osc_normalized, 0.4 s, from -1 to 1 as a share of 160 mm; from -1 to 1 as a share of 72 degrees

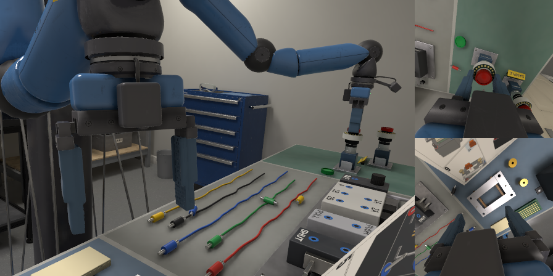R 496 -290 143, 14 -2 -99, -46 -89 -4, 94. L 565 548 139, -1 0 -100, -10 100 0, 46. Base. Camera 701 -483 273, -54 82 -21, 83 56 7

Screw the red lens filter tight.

[0.000, 0.000, 0.000, 0.000, 0.000, 0.000, -1.00, -0.003, 0.002, 0.000, -0.001, 0.000, 0.091, 0.88, 0.000, 0.000, 0.000]
